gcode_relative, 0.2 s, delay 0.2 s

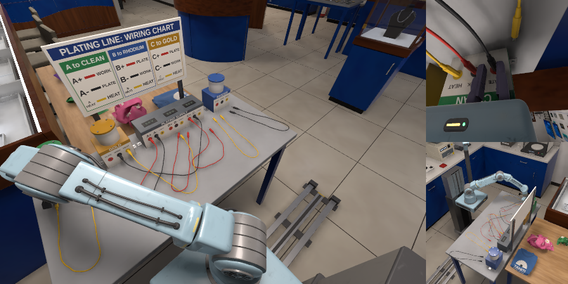R 677 339 63, 26 -1 -96, 0 100 -1, 19. Base. Camera 1 132 715, 52 -45 -73, -65 -76 0

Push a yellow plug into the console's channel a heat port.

G91 G1 X-17.6 Y22.0 Z7.4 A0.1 B0.0 C-2.0 S21.8
